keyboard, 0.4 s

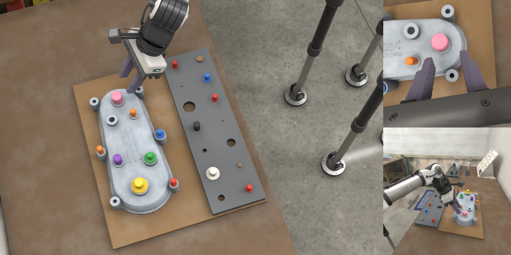R -161 1037 596, -47 86 -22, -42 0 91, 35. Base. Camera 1134, -1 91 42, 100 1 0

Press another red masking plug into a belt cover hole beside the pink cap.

> d66 f5 w48 e3 x9
